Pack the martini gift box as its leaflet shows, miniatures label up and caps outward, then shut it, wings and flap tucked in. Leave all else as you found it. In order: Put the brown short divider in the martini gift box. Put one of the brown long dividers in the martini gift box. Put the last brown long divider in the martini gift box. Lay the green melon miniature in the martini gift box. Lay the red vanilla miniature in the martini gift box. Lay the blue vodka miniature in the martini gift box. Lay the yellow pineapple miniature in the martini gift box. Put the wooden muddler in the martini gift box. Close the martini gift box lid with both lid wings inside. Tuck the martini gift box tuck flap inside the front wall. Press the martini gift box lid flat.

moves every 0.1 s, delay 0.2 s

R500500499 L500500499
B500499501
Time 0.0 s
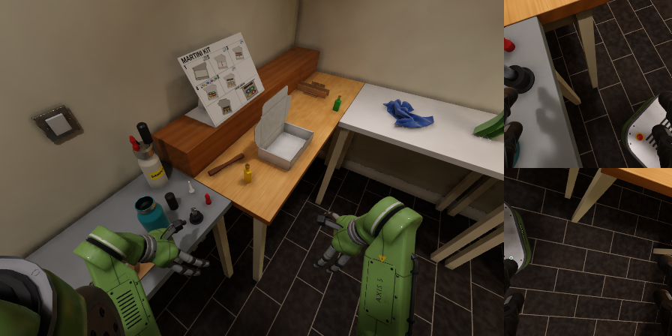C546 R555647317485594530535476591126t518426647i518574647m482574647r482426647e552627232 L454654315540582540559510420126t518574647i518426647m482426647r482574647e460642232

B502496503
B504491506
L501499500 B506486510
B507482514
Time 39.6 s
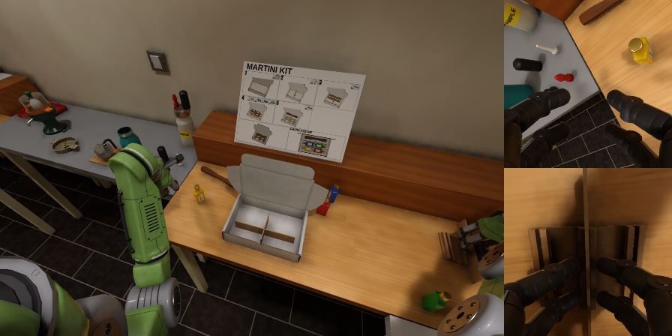C546 R675667321500600500407500537011t518486646i518514647m482514647r482486647e613593276 L429634363488582556554553434033t518525647i518475647m482475647r482525646e447636273

Rt500505500i500495500m500495500r500505500
Rt500505500i500495500m500495500r500505500
Rt500500501i500498500m500495500r500505500
Rt500506497i500491496m500491496r500509496
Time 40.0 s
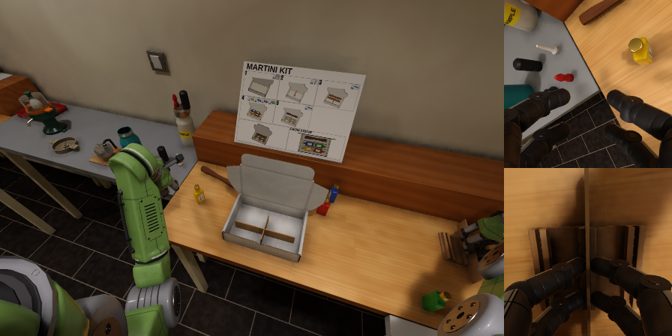C546 R675667321500600500407500537002t518492647i518509647m482509647r482491647e613593276 L429634363488582556554553434033t518525647i518475647m482475647r482525646e447636273

Rt500512493i500482490m500482490r500518490
Rt500517490i500475486m500476485r500524485
R498491499i500477487m500477486r500523486
R498478499t500515492r500522487
R498463497500498499500
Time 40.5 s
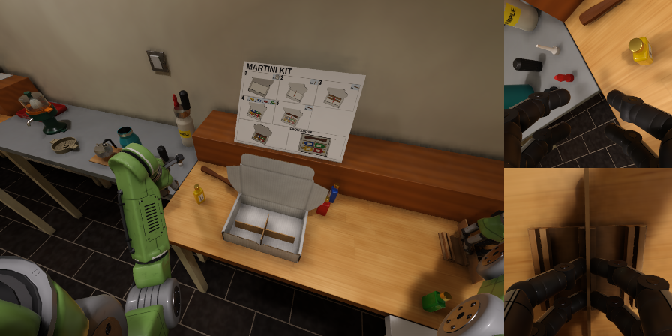C546 R675667321500600500407500537000t518494646i518507646m482507646r482494646e613593276 L429634363488582556554553434033t518525647i518475647m482475647r482525646e447636273

R496452493501495499500
R493452482502491499500
R488462466503488498500
R484473453503487498500
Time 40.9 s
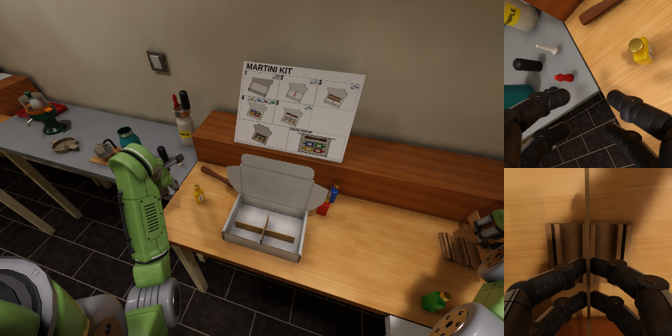C546 R675654320501600501406501534000t518494646i518507646m482507646r482494646e611591274 L429634362488582556554553434033t518525647i518475647m482475647r482525646e447636273

R482481447502487498500
R476486450502487497500
R466490460502486497500e463510469
R456494478501486497500e459511477
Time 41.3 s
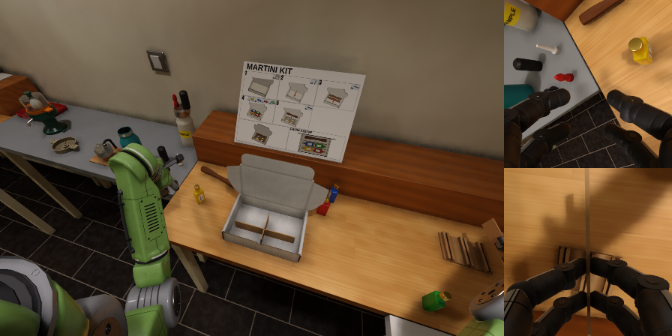C546 R668640301506600508401505515000t518494646i518507646m482507646r482494646e602596261 L429634363488582556554553434033t518525647i518475647m482475647r482525646e447636273

R449498500501486498500e461518488 Le500498500
R445502515501486498500e465526494 Le500499500
R445503520501486498500
R445504520500487498500
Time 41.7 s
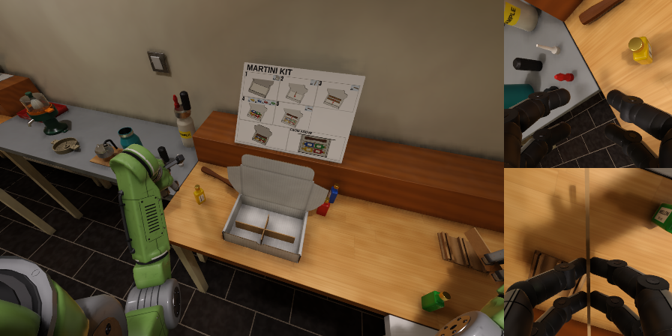C546 R650639296510599513401510495000t518494646i518507646m482507646r482494646e585603250 L429634363488582556554553434033t518525647i518475647m482475647r482525646e448635273

R446503519499487499500
R445503519498486499500
R445503520498486499500
R445504521498486499500
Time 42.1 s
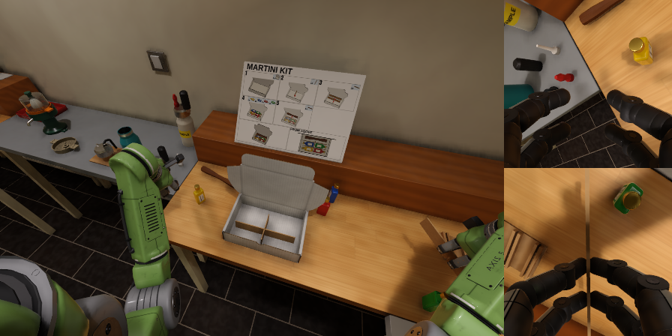C546 R628639304511598515404514476000t518494646i518507646m482507646r482494646e571610247 L429634363488582556554553434033t518525647i518475647m482475647r482525646e448635273

R446503520498486499500
R446503520499487500500e491500498 Le499503503
R446503520499487500500
R446503520499486499500
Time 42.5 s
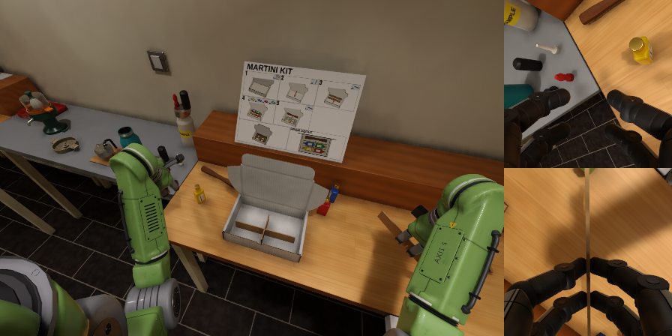C546 R605641313511598514411516457000t518494646i518507646m482507646r482494646e561611245 L429634363488582556554553434033t518525647i518475647m482475647r482525646e448635273

R446503519499486499500
R446503519499487499500
R447503520498487499500
R447503520497486500500
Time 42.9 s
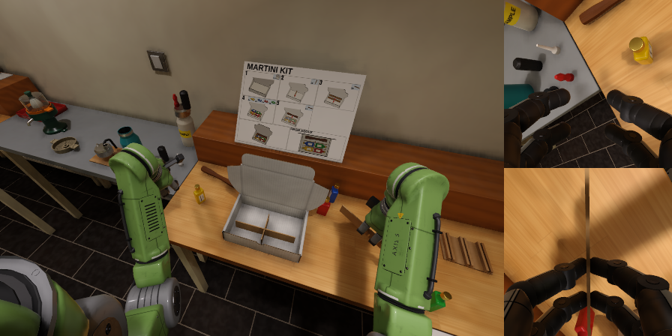C546 R582642321511598514421517440000t518494646i518507646m482507646r482494646e556612245 L429634363488582556554553434033t518525647i518475647m482475647r482525646e448635273

R447502520497486501500
R446502520496486502500
R447502520496487502500
R447502520496487503500
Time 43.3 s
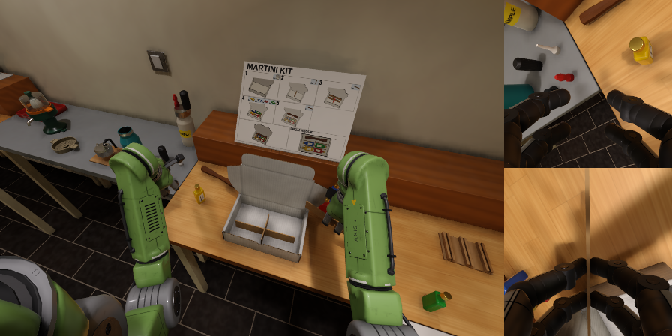C546 R559643330509599511435514426000t518494646i518507646m482507646r482494646e552611251 L429634363488582556554553434033t518525647i518475647m482475647r482525646e448635273

R446502520496486503500
R447502520496486503500
R448502520497486503500
R450507520497487503500
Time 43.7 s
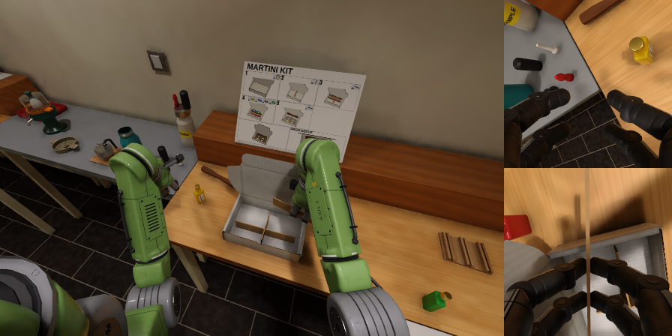C546 R537644338505600505450507413000t518494646i518507646m482507646r482494646e547607262 L429634363488582556554553434033t518525647i518475647m482475647r482525646e448635273

R454516518497487503500
R466523513498490503500
R484524506
R497518501501498502500
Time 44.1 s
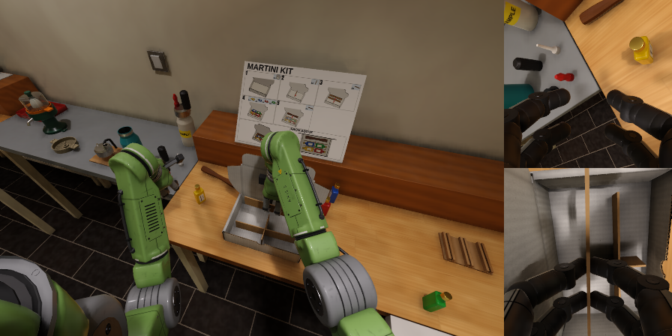C546 R516649346502600500467500405000t518494646i518507646m482507646r482494646e538605274 L429634363488582556554553434033t518525647i518475647m482475647r482525646e448635273

R501508498
hold
R501500499
hold
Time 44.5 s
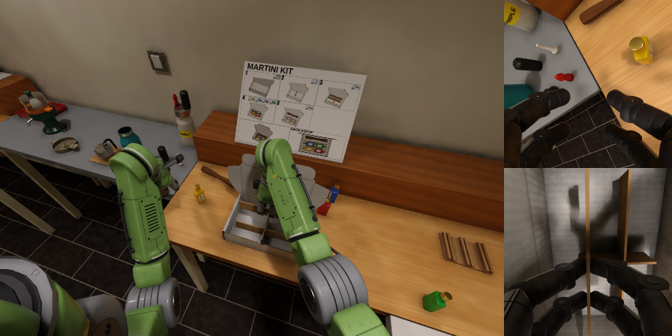C546 R514655347500600500470500404000t518494646i518507646m482507646r482494646e537609275 L429634363488582556554553434033t518525647i518475647m482475647r482525646e448635273

hold
R502502499500500499500
R502504499500499499500
R501507499
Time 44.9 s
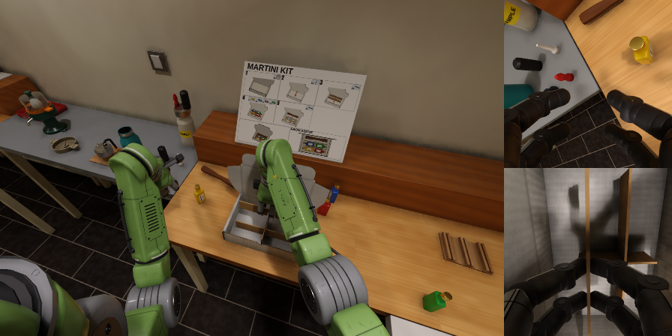C546 R514655347500600500470500405000t518494646i518507646m482507646r482494646e537610275 L429634363488582556554553434033t518525647i518475647m482475647r482525646e448635273

R501509499
R501510499
R501512499
R501513499
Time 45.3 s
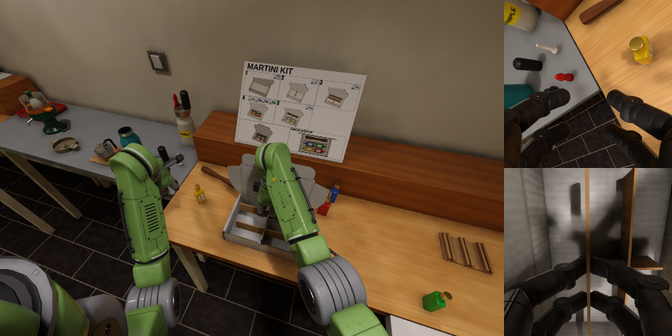C546 R514659347501600500471500404000t518494646i518507646m482507646r482494646e537611275 L429634363488582556554553434033t518525647i518475647m482475647r482525646e448635273

R501514499
R500513499
R500512499
R501509498
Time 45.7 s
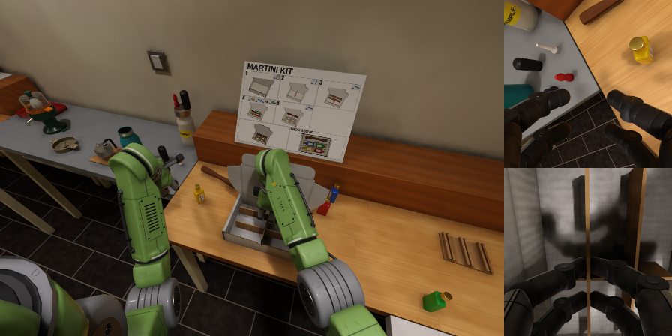C546 R514665347501600500471500404000t518494646i518507646m482507646r482494646e537614275 L429634363488582556554553434033t518525647i518475647m482475647r482525646e448635273

R501505499
R501502499
hold
hold
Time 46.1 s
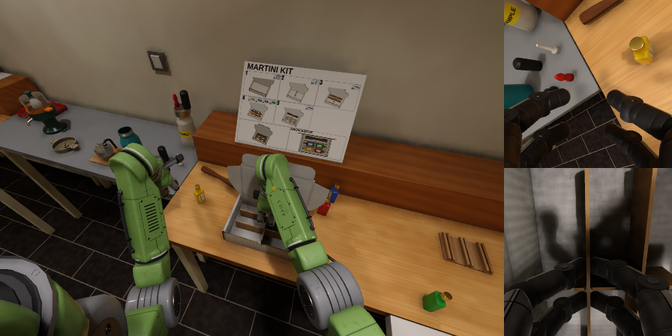C546 R514668347501600500471500404000t518494646i518507646m482507646r482494646e537616274 L429634363488582556554553434033t518525647i518475647m482475647r482525646e448635273

hold
hold
R503500498
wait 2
R501500499
hold
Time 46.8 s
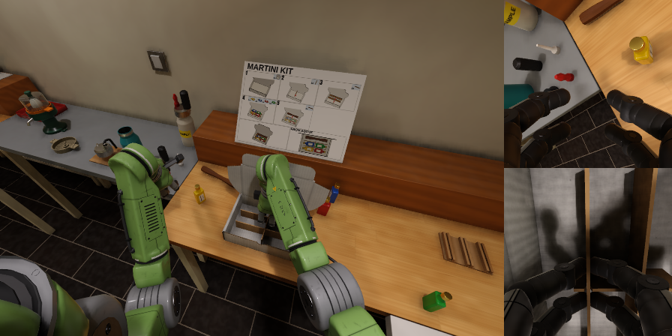C546 R515668347501600500471500404000t518494646i518507646m482507646r482494646e537616274 L429634363488582556554553434033t518525647i518475647m482475647r482525646e448635273

Rt500512494i500481490m500482491r500518491
Rt500505498i500492497m500493497r500507497
R501499499t500499500i500501500m500501500r500499500
Rt500499500i500501500m500501500r500499500
R501498499t500498500i500502500m500501500r500499500
Rt500498500i500502500m500502500r500498500
